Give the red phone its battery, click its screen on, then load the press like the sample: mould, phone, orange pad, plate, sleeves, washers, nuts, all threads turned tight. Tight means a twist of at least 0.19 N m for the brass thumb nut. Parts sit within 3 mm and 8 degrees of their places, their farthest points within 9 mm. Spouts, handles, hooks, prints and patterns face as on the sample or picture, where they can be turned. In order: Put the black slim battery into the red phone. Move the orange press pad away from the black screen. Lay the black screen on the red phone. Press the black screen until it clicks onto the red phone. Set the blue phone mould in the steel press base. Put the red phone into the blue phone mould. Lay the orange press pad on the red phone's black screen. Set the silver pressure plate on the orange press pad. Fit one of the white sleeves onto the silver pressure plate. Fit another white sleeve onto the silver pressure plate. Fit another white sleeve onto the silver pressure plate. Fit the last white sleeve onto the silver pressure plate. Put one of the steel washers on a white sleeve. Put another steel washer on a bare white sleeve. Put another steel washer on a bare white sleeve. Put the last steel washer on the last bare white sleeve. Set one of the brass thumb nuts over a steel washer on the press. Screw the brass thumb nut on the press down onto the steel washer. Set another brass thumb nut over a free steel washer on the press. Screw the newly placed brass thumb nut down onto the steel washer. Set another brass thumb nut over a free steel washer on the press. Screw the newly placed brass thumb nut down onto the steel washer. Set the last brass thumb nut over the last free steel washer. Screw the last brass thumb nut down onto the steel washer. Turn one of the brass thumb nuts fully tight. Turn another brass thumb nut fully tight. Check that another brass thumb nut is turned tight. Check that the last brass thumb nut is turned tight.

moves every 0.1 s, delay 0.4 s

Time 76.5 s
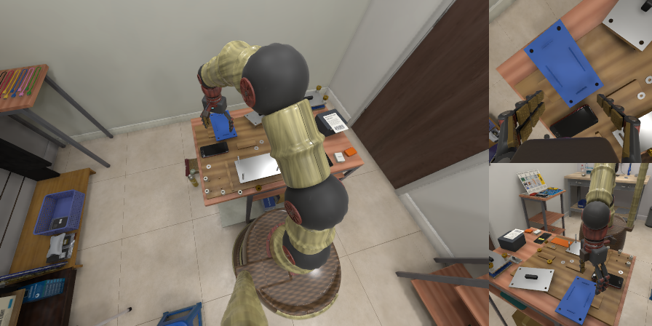C562 R468671393500600500598500481115e513549312

R502503502501496500500
hold
R501498499500500500500
hold
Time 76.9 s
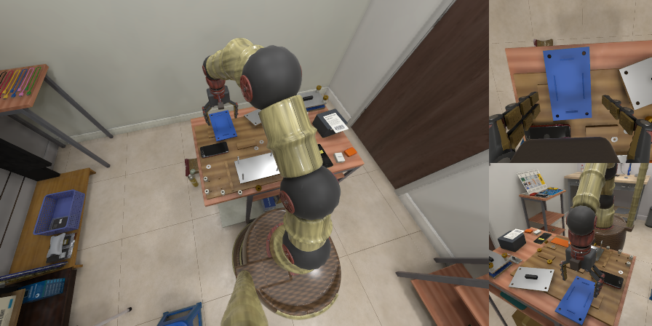C562 R471673404500600500596500527127e513554319

hold
hold
hold
hold
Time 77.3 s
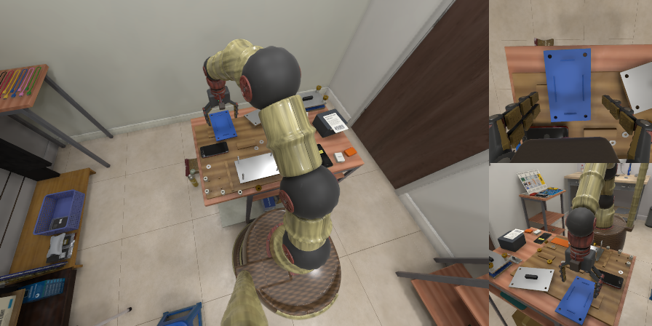C562 R471673404500600500596500529127e513555320

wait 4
R501504499
R500510499
R499519499
R499523499
R500521499
R501513499
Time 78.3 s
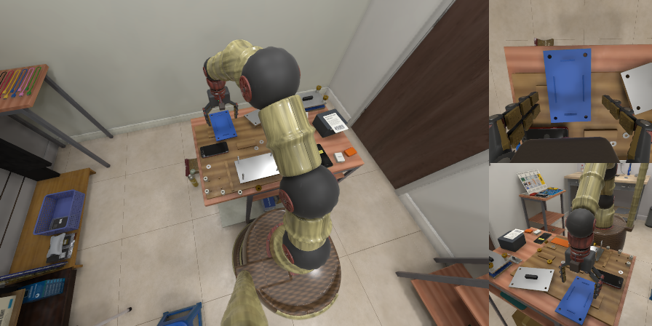C562 R471675404500600500596500529127e513555321

R501505499
hold
hold
R501498499500500500476
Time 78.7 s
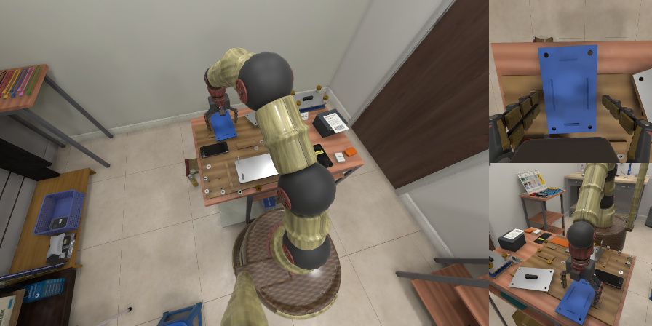C562 R470684404500600500596500529127e511559323

hold
hold
hold
hold
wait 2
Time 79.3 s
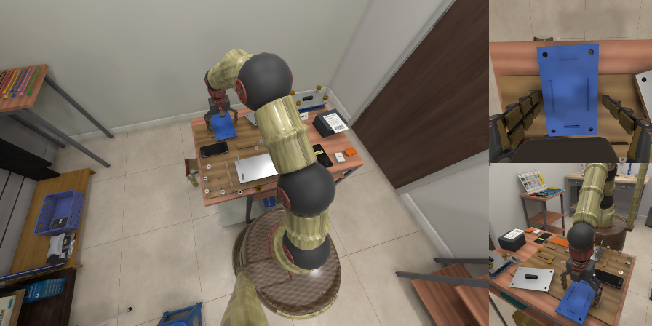C562 R470685404500600500596500529127e511560324

hold
hold
hold
hold
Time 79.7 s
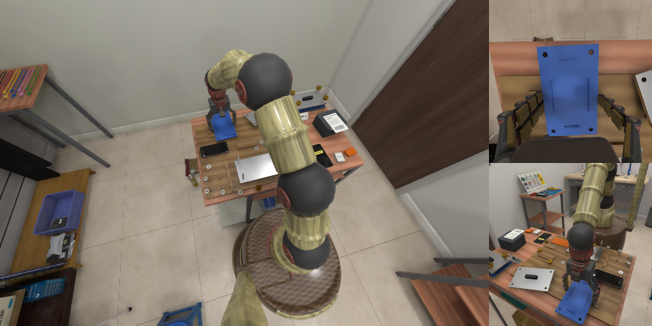C562 R470685404500600500596500529112e511559324

hold
R501492499
R501484499
R502469498501498500500
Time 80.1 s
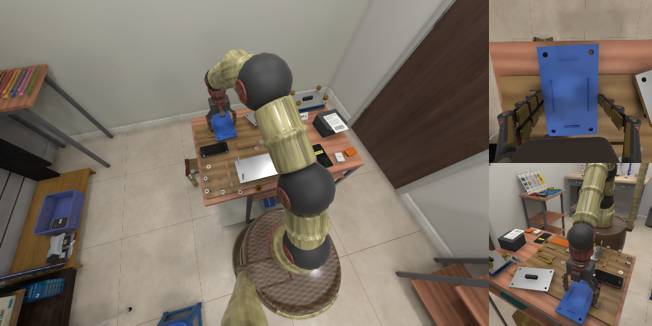C562 R470685404500600500596500529111e511559324

R506458494500495500500
R513454485500489501500
R520460476500482500500
R527474468500475500500
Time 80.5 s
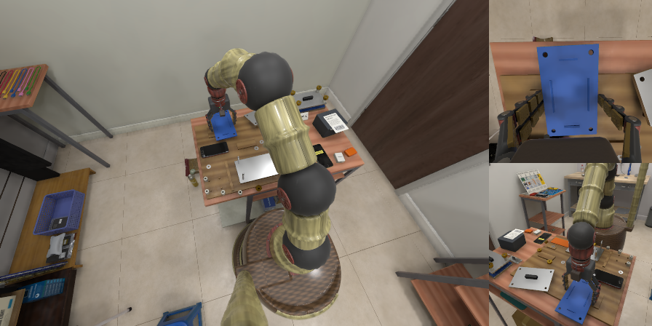C562 R470683404500600500596500529111e511558323

R532487462500471500500
R535496459499469500500
R535497458499468499500
R535498458499467499500
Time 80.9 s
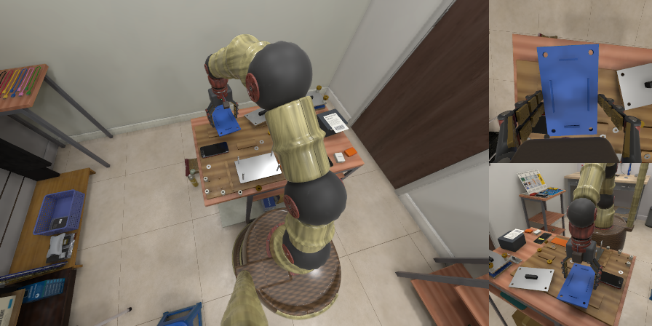C562 R475667398500600501590500544111e517549313

R535498458500467499500
R535498458500467499500
R535497458499468499500
R535498459499468500500
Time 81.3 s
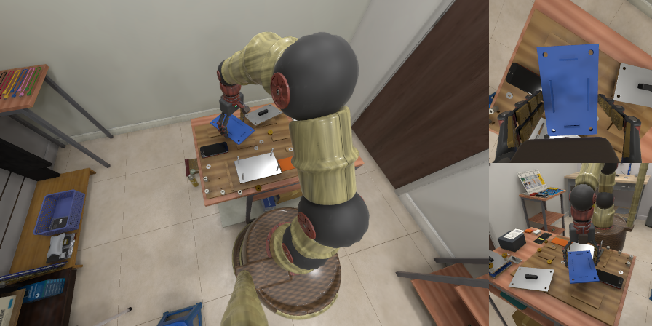C562 R488664383499600501562500578111e525540300

R534498461499469500500
R529498465499473500500
R523499472500479499500
R515503483500487499500
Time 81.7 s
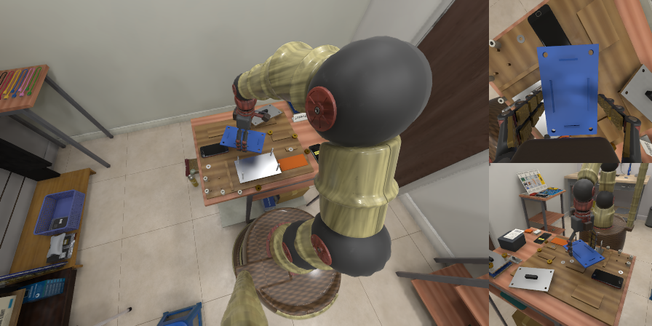C562 R502664366500600501519499598111e533534285

R508506491499493499500
R503504497
hold
hold
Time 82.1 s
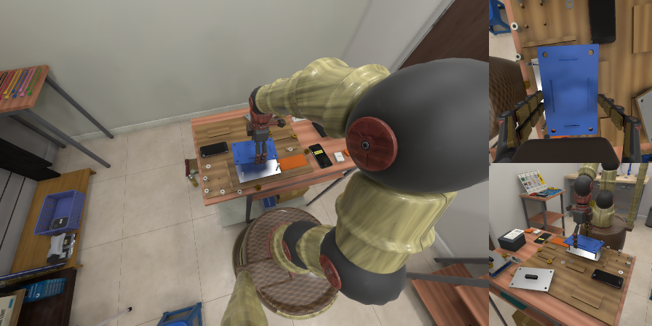C562 R513664352499600501480499598111e539531272

hold
hold
R501498500
hold
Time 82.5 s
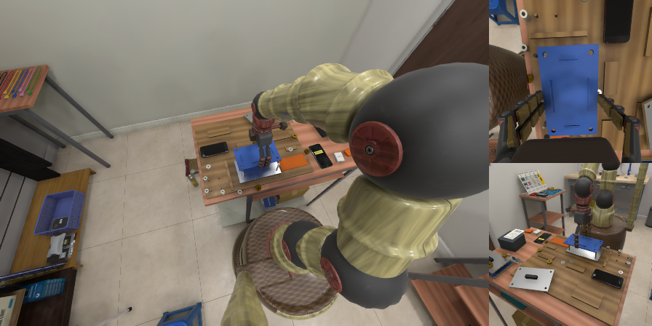C562 R515666350500600500473500596111e539532271

hold
hold
hold
hold
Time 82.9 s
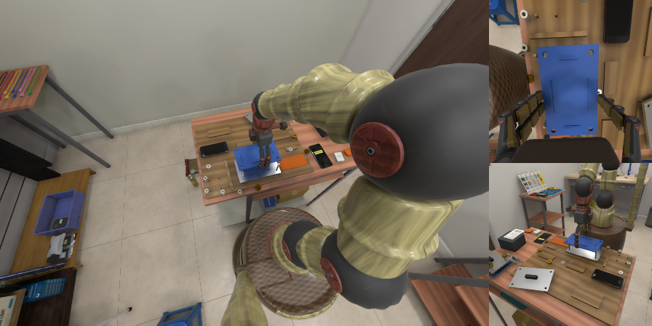C562 R515666350500600500473500596111e539532272

hold
R502498498
R502498495
R503498492
R503498489
R503498488500500501500
R503498489
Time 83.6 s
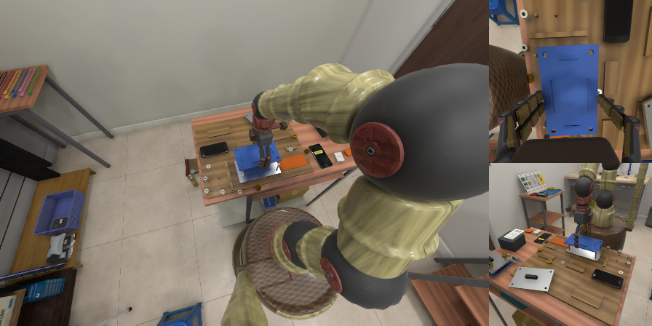C562 R515666349500600500474500596111e539532271

R503499492
R502500495
hold
R501500499
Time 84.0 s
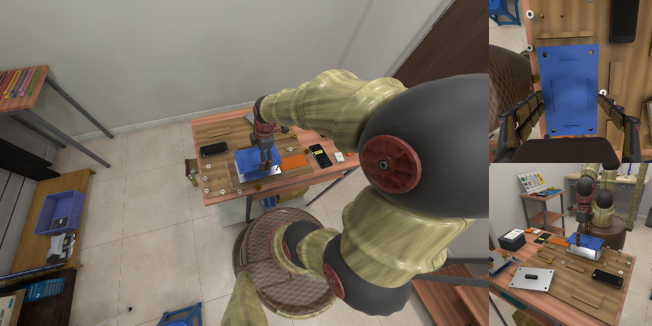C562 R516666345500600500474500596111e540531268

R502500499
R502501499
R501501499
R501501499
